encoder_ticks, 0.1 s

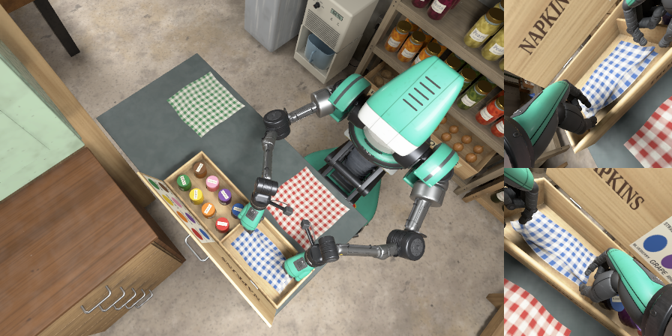R joints 96 24 -55 73 57 -87 31, 693 -94 70, -14 7 -99, 98 16 -13, 10, tips 15 29 124, 15 65 125, 7 44 74, -10 41 66, -21 39 61. L joints 97 24 -57 73 57 -87 25, 691 96 68, -13 3 -99, -96 26 13, 11, tips 15 -29 124, 15 -65 126, 7 -44 74, -10 -41 66, -22 -40 59. Torso joints 113. Base. Camera 915 39 1264, -29 -24 -93, -73 68 5
3137,2318,1426,2877,2698,1063,2404,10,15,29,124,15,65,125,7,44,74,-10,41,66,-21,39,61,3150,2316,1402,2876,2700,1061,2331,11,15,-29,124,15,-65,126,7,-44,74,-10,-41,66,-22,-40,59,113,0,0,2048

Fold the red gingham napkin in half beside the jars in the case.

3162,2311,1437,2874,2707,1033,2404,10,15,29,124,15,65,125,7,44,75,-10,41,66,-21,39,60,3175,2309,1414,2872,2709,1032,2329,11,15,-28,125,15,-65,126,7,-44,73,-10,-41,66,-21,-40,59,113,0,0,2048
